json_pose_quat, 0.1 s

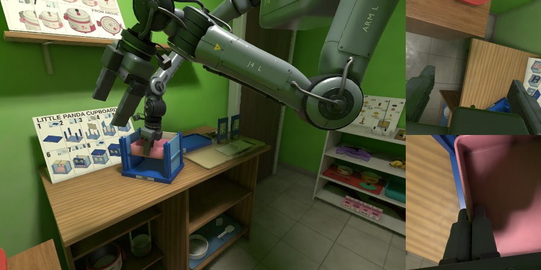R 483 -282 124, 23 -12 -97, -46 -89 0, 7. L 524 127 410, 49 -11 -86, 48 -80 37, 94. Base. Camera 424 587 500, -20 -92 -33, -98 21 2
{"right": {"position": [0.483, -0.282, 0.124], "rotation": [0.030, 0.963, -0.236, 0.124], "gripper": 0.007}, "left": {"position": [0.524, 0.127, 0.410], "rotation": [0.130, 0.920, 0.290, 0.228], "gripper": 0.094}, "base": [0.000, 0.000, 0.000]}

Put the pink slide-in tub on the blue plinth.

{"right": {"position": [0.483, -0.282, 0.075], "rotation": [0.029, 0.963, -0.236, 0.126], "gripper": 0.000}}
